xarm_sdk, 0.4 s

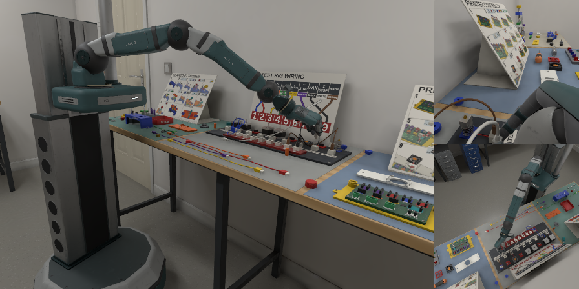R 810 349 85, 23 64 -73, 94 -33 0, 1, tips 16 35 124, 16 58 126, 6 45 64. Base. Camera 964 -651 297, -47 84 -27, 87 50 3
arm.set_servo_cartesian([810.0, 349.2, 84.9, 179.8, -42.8, 70.6])
arm.set_gripper_position(7)
arm.move_thumb(15.5, 35.4, 124.4)
arm.move_index(15.7, 57.8, 126.3)
arm.move_middle(6.4, 44.6, 64.1)
base.move(0.0, 0.0, 0.0)

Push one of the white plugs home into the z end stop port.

arm.set_servo_cartesian([806.7, 370.1, 64.3, 179.0, -41.6, 73.5])
arm.set_gripper_position(0)
arm.move_thumb(16.8, 43.3, 122.3)
arm.move_index(16.7, 50.6, 124.3)
arm.move_middle(6.3, 44.1, 64.8)
base.move(0.2, 0.0, 0.0)
